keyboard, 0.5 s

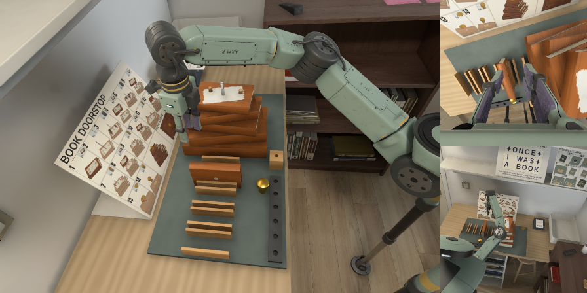R -135 504 496, 0 100 1, 38 -1 92, 40. Base. Camera 1570, -8 76 65, 100 10 0

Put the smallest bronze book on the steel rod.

> d7 f59 s36 q12
